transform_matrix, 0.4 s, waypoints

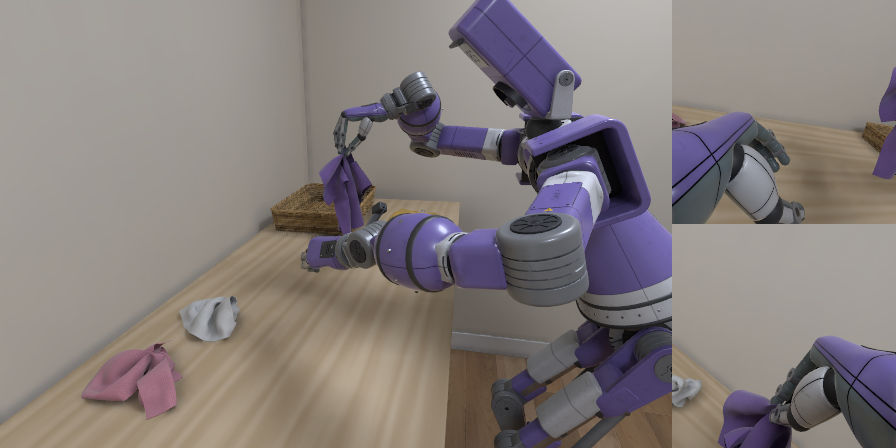R 542 -22 1173, 42 7 -90, 89 15 43, 0, tips 15 37 126, 22 51 126, 5 50 127, -12 47 122. L 520 178 965, 9 -78 -62, -100 -5 -8, 45, tips 15 -17 125, 21 -77 126, 4 -77 125, -13 -77 121. Base. Camera 264 1041 1333, 26 -92 -30, -96 -27 -3
right matrix: -0.163 0.892 0.422 0.542 0.987 0.147 0.070 -0.022 0.000 0.428 -0.904 1.173; gripper: 0.000; thumb: 0.015 0.037 0.126; index: 0.022 0.051 0.126; middle: 0.005 0.050 0.127; ring: -0.012 0.047 0.122
left matrix: -0.030 -0.996 0.085 0.520 -0.621 -0.048 -0.782 0.178 0.783 -0.077 -0.617 0.965; gripper: 0.045; thumb: 0.015 -0.017 0.125; index: 0.021 -0.077 0.126; middle: 0.004 -0.077 0.125; ring: -0.013 -0.077 0.121
base: 0.000 0.000 0.000

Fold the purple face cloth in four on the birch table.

right matrix: -0.163 0.892 0.422 0.542 0.987 0.148 0.070 -0.022 0.000 0.428 -0.904 1.173; thumb: 0.017 0.059 0.118; index: 0.020 0.038 0.121; middle: 0.005 0.043 0.123
left matrix: -0.051 -0.997 -0.058 0.534 -0.437 0.074 -0.896 0.143 0.898 -0.020 -0.440 0.970; gripper: 0.046; thumb: 0.015 -0.016 0.125; index: 0.021 -0.077 0.125
